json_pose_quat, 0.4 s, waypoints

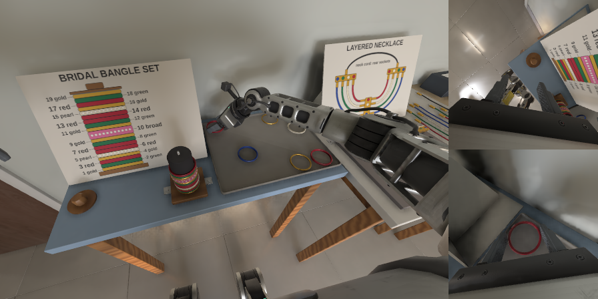R 620 -82 33, 43 56 -71, 79 -61 0, 68. L 357 354 227, 0 0 -100, 70 -71 0, 60. Base. Head -11 48. Camera 117 -16 452, 65 -13 -75, -20 -98 0
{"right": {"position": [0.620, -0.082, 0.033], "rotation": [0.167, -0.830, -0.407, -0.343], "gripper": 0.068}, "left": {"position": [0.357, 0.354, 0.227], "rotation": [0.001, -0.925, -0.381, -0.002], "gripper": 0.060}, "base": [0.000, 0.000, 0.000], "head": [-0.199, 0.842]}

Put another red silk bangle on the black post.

{"right": {"position": [0.600, -0.078, 0.113], "rotation": [0.167, -0.830, -0.407, -0.342], "gripper": 0.062}}
